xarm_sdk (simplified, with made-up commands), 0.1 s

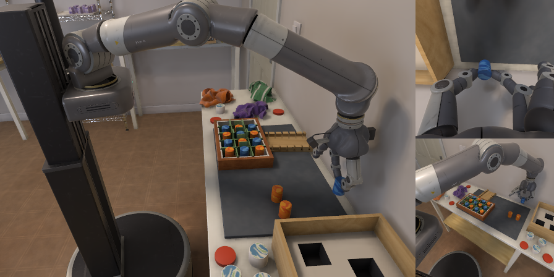R 693 -453 943, 11 -3 -99, 24 97 0, 27, tips 0 -27 176, 30 114 166, 0 24 178, -30 114 166. Camera 198 -930 1453, 20 82 -53, 97 -26 -4
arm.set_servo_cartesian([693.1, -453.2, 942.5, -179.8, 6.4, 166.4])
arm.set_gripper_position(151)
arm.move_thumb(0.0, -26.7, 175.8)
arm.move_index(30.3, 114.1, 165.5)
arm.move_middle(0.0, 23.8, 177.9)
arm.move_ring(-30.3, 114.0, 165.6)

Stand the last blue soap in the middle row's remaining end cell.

arm.set_servo_cartesian([685.1, -420.0, 969.9, -179.9, 6.4, 161.2])
arm.set_gripper_position(67)
arm.move_thumb(0.0, -18.9, 173.8)
arm.move_index(30.3, 106.1, 170.6)
arm.move_middle(0.0, 12.0, 174.6)
arm.move_ring(-30.3, 106.0, 170.6)
